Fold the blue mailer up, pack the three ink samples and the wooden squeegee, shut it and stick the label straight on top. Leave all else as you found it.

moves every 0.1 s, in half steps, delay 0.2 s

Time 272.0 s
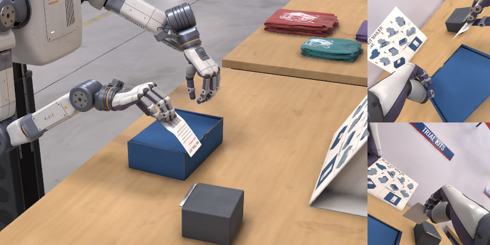C524 R489645598575558469553418478000t515540624i521552625m504553625r488551621l473550609e371678639 L508652642487599506424486564010t516467624i521442625m504441625r487440622l472438610e492632732

R500494625498504500500e486492564
R499496597e489494542
R500500564500502500500e493496521
R500502530e497500506
R501500510e500500498
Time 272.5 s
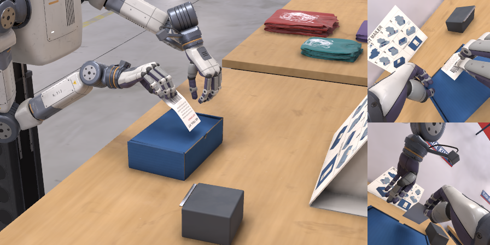C524 R489643628574558466552418476000t515540624i521552625m504553625r488551621l473550609e368676654 L508652642487599506424486564010t515466624i521441625m504440625r487440622l472438610e492632732

hold
hold
hold
R500516500500502500500e494502497
R500532502500504500500e485502494
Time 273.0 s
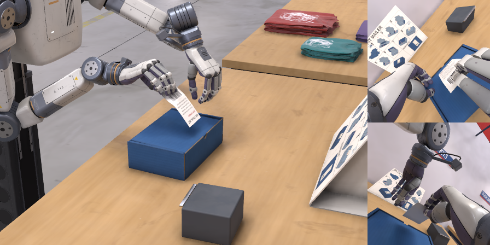C524 R490643631574558466552418476000t515540624i521552625m504553625r488551621l473550609e368676654 L508652642487599506424486564010t515466624i521441625m504440625r487440622l472438610e492632732

R499548504500506498500e475500495 L500500500
R495554505498506498500e469496496 L498500498
R489556506497504496500e464496491 L494504487498500498500
R483552508497502496500e463498481 L486510472497502496500
R481550509497500494500e464500469 L477516451497502492500
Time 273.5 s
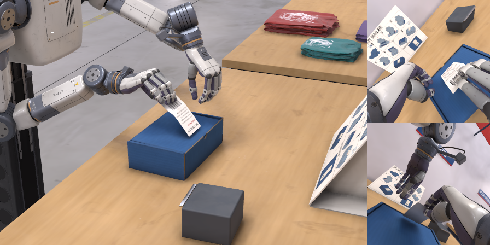C524 R488654631573556462550417474000t515540624i521552625m504553625r488551621l473550609e362675653 L508653641488599506424487564010t515466624i521441625m504440625r487440622l472438610e492632732

R481548509497500492500e466500460 L471522435494502489500
R485540506497500492500e476500459 L469526434494502489500
R487530506497500494500e485500464 L474532443495502491500
L483538466
R498506502 L494546487
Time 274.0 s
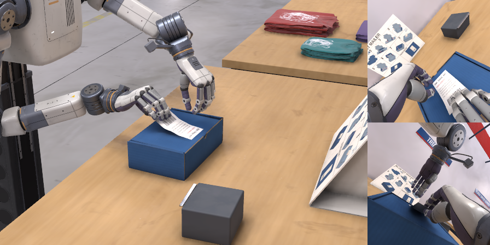C524 R485664633576551460545414477000t515540624i521552625m504553624r488551621l473550609e355675644 L503657628495600503425494565010t515466624i521441625m504440625r487440622l472438610e489635722

L498540498
L500528500500500498500
L500520500
L500518500497500496500
L500516502497500494500
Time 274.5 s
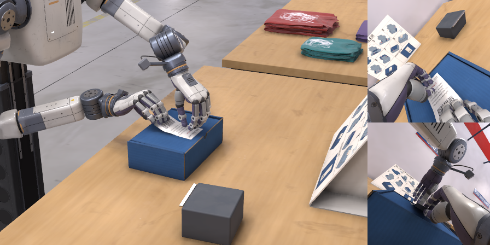C524 R484666633577551460545414477000t514539624i521552625m504553624r488551621l473550609e355675643 L501666625497600502425497566010t515466624i521441625m504440625r487440622l472438610e486639722

Ri500498500m501498499 L498522502
Rt501503499 L498520502500500498500
Rt501503499i500499500 L500520502
Rt500501500m499500500 Lt500501501
Rt500499500i500501499m499502500r500501500l500501500
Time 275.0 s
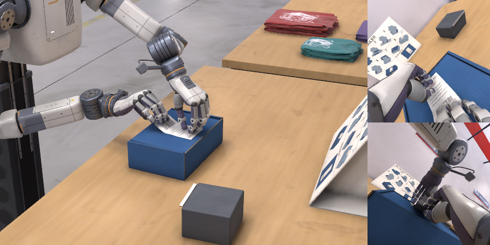C524 R484665633577550460545414477000t515538624i521551625m505552624r488551621l473550609e355675643 L501667625500600499425500566010t515465624i521441625m504440625r487440622l472438610e486640723

Rt500497500i500504500m499504500r500504500l500504500
Rt500495500i500506500m500506500r500506500l500505500
Rt500494500i500508501m500507501r500509500l499512500 Lt500502501
Rt501494500i500506500r500508500l500509500
Rt501494500i500504500m500503501l500507500
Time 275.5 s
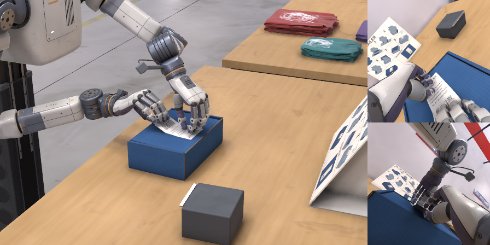C524 R484665634577550460545414477007t514535624i521556625m504557624r488555621l473554609e355675643 L501667625500600499425500566010t515465624i521441625m504440625r487440622l472438610e486640723

R500502500500500500500t501494500i500502500l500504500
R496502503m500501500e496500488
R495502505t501494501e495500480 Lt500502501
R491500505e493500479
R491500505t501494501e493498479
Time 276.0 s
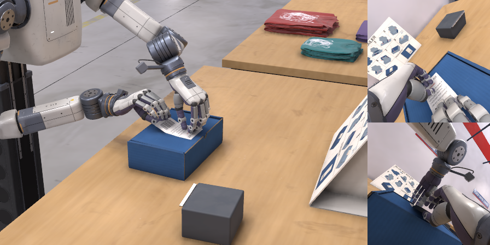C524 R484665634577550460544413477014t515532623i521561625m504561625r488562621l472564609e355675641 L501667625500600499425500566011t515466625i521441625m504440625r487440622l472438610e486640723

R489500508t500494501e493498479 Lt500501500
R485500508t500494501e491498479
R479498511e485498482
R479496509e485496482
R479496511t499496501e485494480
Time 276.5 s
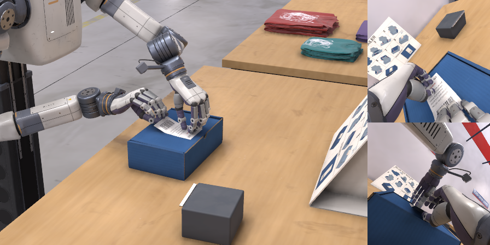C524 R480664635577550460544413477017t516530624i521561625m504561625r488562621l472564609e354675636 L501667625500600499425500566010t515465624i521441625m504440625r487440622l472438610e486640723

R479494511e485494482
R487496506t499499501
Rt500504500
Rt500505499
Rt500505499
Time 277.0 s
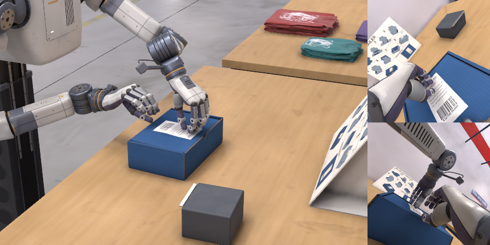C524 R476663638577550460545413477020t515526625i521561625m504561625r488562621l472564609e351674633 L501667625500600499425500566010t515466624i521441625m504440625r487440622l472438610e486640723

hold
hold
hold
R506504497
hold
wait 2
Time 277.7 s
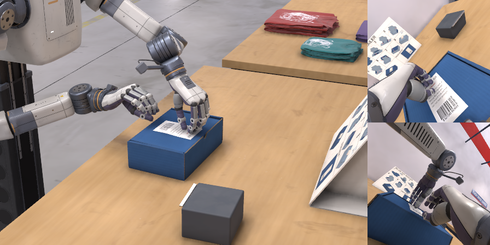C524 R476663637577550460545413477014t515532624i521561625m504561625r488562621l472564609e351674633 L501667625500600499425500566010t515466624i521441625m504440625r487440622l472438610e486640723

R495510505500496502500 L504520499503500504500
R485518510503494506500 L504518499505500509500
R472528518505490509500 L506518499508498511500
R466536521506488511500 L506516499508498511500
R472550518505490509500 L506514499508500511500
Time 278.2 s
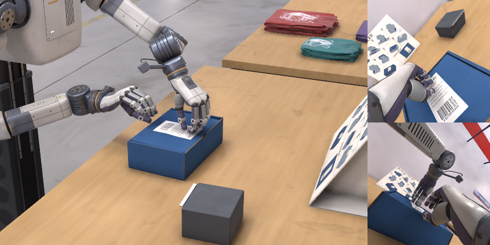C524 R473666640577553464548415478014t515532624i521561625m504561625r488562621l472564609e347673631 L501667625495600502425495566011t515467625i521441625m504440625r487440622l472438610e486639721

R485558510503494506500 L504512499508500511500i501499501
R500556500 L502512502505500509500t500499500i501498501
R509546495500498502500 Li501497501
R515528492 Li500496501m500498501
R515512494 L497512504
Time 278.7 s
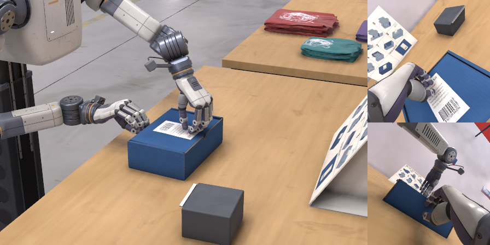C524 R470679642576557469553418479014t515532624i521561625m504561625r488562621l472564609e344671628 L502668625488599505425487565009t515467625i521443625m504442624r487440622l472438610e486638719

R509502495 L485512510i500495502m500498502
L472512516
Rm501503501 L462514519
L460516519
Rm501504502 L460518519
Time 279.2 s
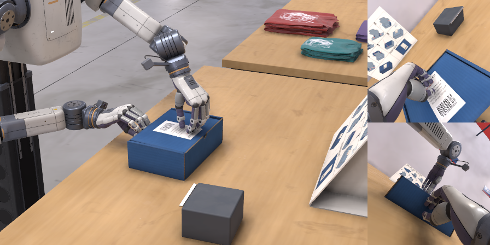C524 R471680641576557469553418479013t515532624i521561625m504559624r488562621l472564609e345672628 L498667627488599504425488565013t515467625i521437627m504440626r487440622l472438610e486639721

Rm500504502 L460518521i500502499
L457520522m500501499
Rm500505502 L455520522i501509498e496512513
L458518522i500508498
L460518521i500508499
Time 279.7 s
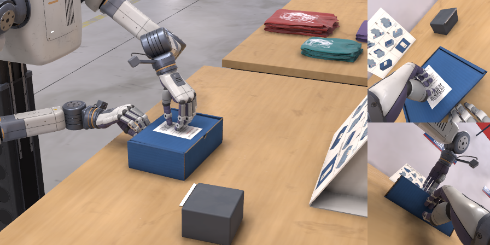C524 R471680641576557469553418478014t515532624i521561625m504560625r488562621l472564609e345672628 L489667631489599504425489565013t515467625i521436626m504440626r487440622l472438610e484642724

Rm500505502 L460516521i500506499
R504500497 L462514521
R497496490m500506502 L476506513i500501500
R485492482 L489496508i500499500m500498501
R467482464m499505501 L501474504502500502500m500498502
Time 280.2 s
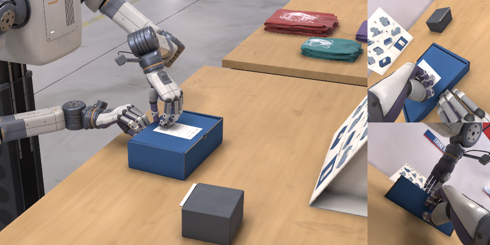C524 R471680641576558469553418478014t515532624i521561625m504561626r488562621l472564609e344672627 L481667635488599505425488565009t515467625i521444625m504442624r487440622l472438610e483644726

R451474448500498502500 L509452507500502500500i500497500e526464501
R452466426501490506500m500498499 L527444519497506496500i500497501m499500500e542448525
R463460404501484510500t500494500i500507500m500503499r500506501l500506500e454438381 L547448538493512495500m500501499e540454555
R480456382504478514500t500482500i500519500m500514499r500514501l500515500e473414342 L568460558491518491500e528472587
R493454370504472518500t500477500i500523500m500517499r500519501l499519501e490378316 L584466572489524489500t500505500i500494500m500495500r500495500l500494500e519478611
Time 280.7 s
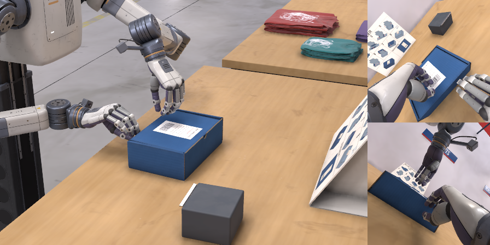C524 R461673626575561474558420481018t515531624i521562625m504565626r488563621l472566609e333662611 L486657639490599504428490568011t515467625i521441625m504440625r487440622l472438610e490636731

R500450363505468520500m500516500l501514500e503342312 L591470581486526488500t500517500i500483500m500483500r501488500l500486500e510478624
R506450364505468520500r500511499e513320339 L592470583486526488500t500524499i500478500m500477500r501481500l500480501
R515450367503470522500m500504500l501504500 L592470585486524488500i500480500m500482500l500483500
R522450378501472522500l500503500 L592470583486524488500i500489500m500489500r500488500l501491499
R522460406500478516500l499502500 L589474577487524490500t500504500r499492499l501494499
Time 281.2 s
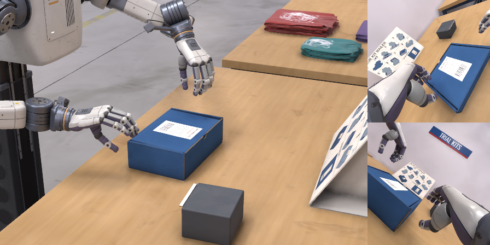C524 R461661593568573496573432496062t515508624i521585625m504585626r488585622l473586610e335624569 L508648658500600494444505583054t515488624i521419626m504419625r488422622l472418611e492630760

R516474437499484510500 L582476570489522489500
R506488469499492506500l500501500 L561480552491516491500
R500496488 L537488535495510493500r500499500
L518494516
Rl499502499 L507500505500502500500
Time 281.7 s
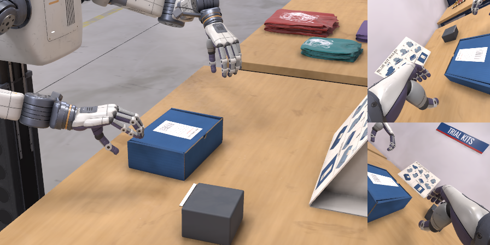C524 R464655579561579505579439506063t515508624i521585625m504585625r488586621l473586610e339608562 L526643673507599484459517590062t515492624i521415626m504414625r487414621l473412610e488625777

hold
hold
hold
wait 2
R498498500
hold
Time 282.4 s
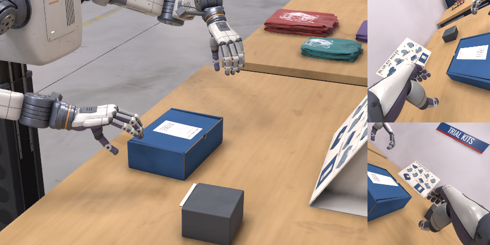C524 R464656579561579504579439506063t515508624i521585625m504585625r488586621l472588609e339608562 L527643674507599484460517590062t515492624i521415626m504414625r487414621l473412610e488625777

R498500502
hold
hold
hold
hold
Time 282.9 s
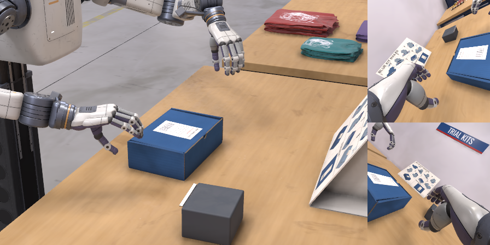C524 R464655579561579504579439506063t515508624i521585625m504585625r488586621l472588609e338608562 L527643674507599484460517590062t515492624i521415626m504414625r487414621l473412610e488625777

hold
hold
hold
hold
hold
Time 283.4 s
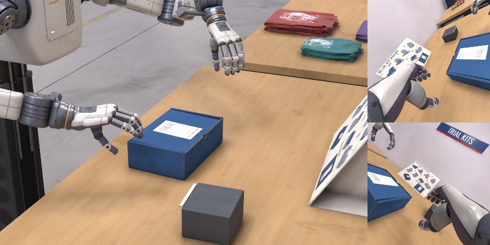C524 R464655579561579504579439506063t515508624i521585625m504585625r488586621l472588609e338608562 L527643674507599484460517590062t515492624i521415626m504414625r487414621l473412610e488625777

done
